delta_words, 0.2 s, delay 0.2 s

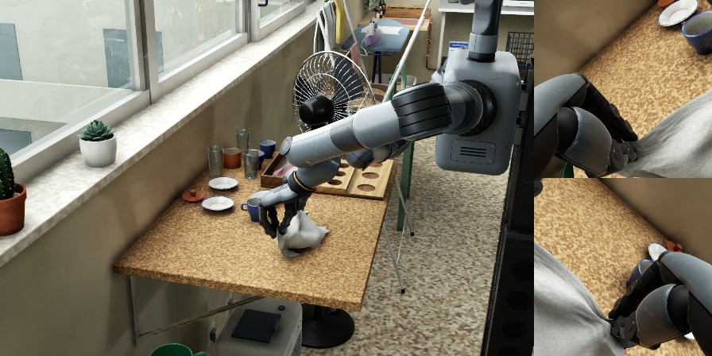R 81 729 1539, 0 100 -2, -97 0 24, 0, tips 16 41 124, 24 52 125, 6 52 125, -13 48 121. L 27 715 1388, 0 100 3, 94 1 -33, 0, tips 17 -37 123, 24 -51 125, 6 -52 125, -13 -47 121. Base. Camera 794, 0 39 92, 100 0 0

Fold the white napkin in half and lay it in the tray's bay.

R right 3 up 29 tipaway 0t506534482i498479490m500489494r500501500 L right 9 up 19 near 2 tipaway 0t504468484i498521490m500511494r500500500 B500500500
